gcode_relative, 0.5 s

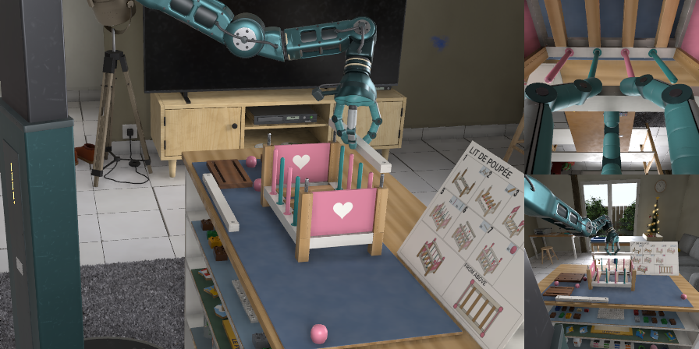R 504 -377 225, 6 -1 -100, 74 67 4, 27, tips 0 -21 150, 17 10 150, -22 13 152. Base. Camera -617 -1673 795, 52 77 -36, 84 -54 4

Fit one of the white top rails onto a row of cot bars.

G91 G1 X0.1 Y0.0 Z-4.2 A-0.2 B0.2 C0.0 S12.9
